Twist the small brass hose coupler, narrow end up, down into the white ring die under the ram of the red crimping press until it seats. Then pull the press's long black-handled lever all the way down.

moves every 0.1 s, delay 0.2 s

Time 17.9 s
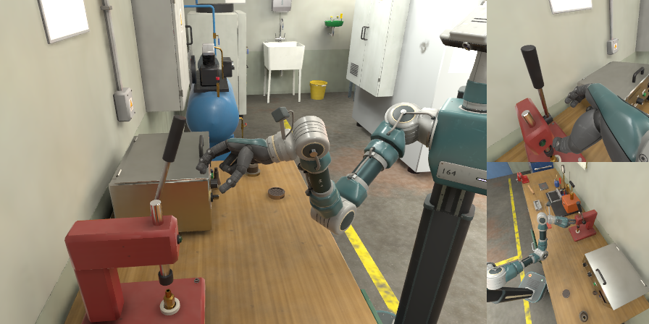C525 R485584416430559459439482577067t515506624i523588625m507588625r490540566l479539560e563630450

R496447506505488500500e485455487
R491449505505488500500e488453487
R483459502504489500500e492458489
R478471499503491501500e493467495
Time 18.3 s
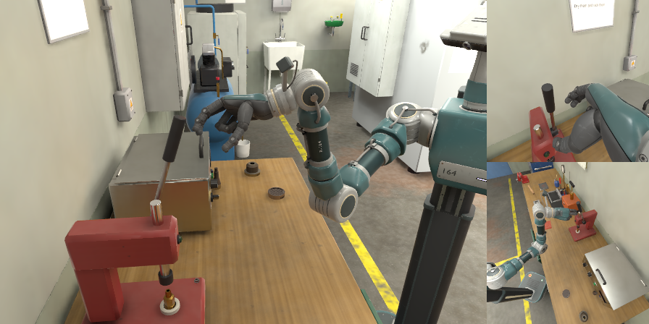C525 R485559419440563451425475561067t515506624i523588625m507588625r490540566l479539560e559613441

R477485497502494501500e497478496
R481494497e501487495
R490499497e503494495
hold
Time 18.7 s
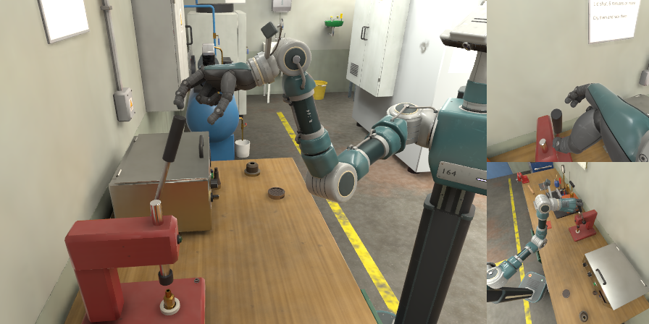C525 R478547419446566448418473550067t515506624i523588625m507588625r490540566l479539560e556598438

hold
hold
hold
hold
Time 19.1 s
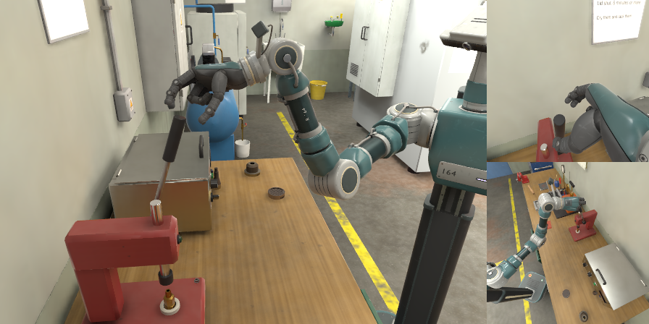C525 R474546418447566447417472549067t515506624i523588625m507588625r490540566l479539560e557597436

hold
R503499501
hold
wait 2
R495511498t500505500i500494500m500495500
